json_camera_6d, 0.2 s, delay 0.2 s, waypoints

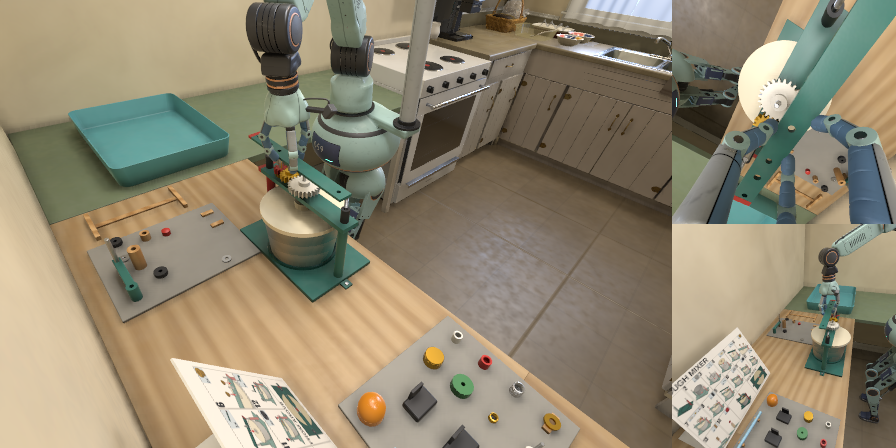R -94 -148 745, 3 70 71, -73 50 -47, 48, tips 0 -16 152, 31 25 148, -32 25 147. Base. Camera 661, 7 -76 -64
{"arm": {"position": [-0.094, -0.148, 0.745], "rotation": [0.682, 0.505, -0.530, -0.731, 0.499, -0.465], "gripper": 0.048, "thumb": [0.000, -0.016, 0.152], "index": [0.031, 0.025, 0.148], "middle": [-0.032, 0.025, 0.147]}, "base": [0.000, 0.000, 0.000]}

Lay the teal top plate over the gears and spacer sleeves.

{"arm": {"position": [-0.088, -0.152, 0.750], "rotation": [0.681, 0.504, -0.531, -0.731, 0.498, -0.466], "gripper": 0.033, "thumb": [0.000, 0.016, 0.133], "index": [0.029, 0.004, 0.145], "middle": [-0.027, 0.002, 0.143]}, "base": [0.000, 0.000, 0.000]}
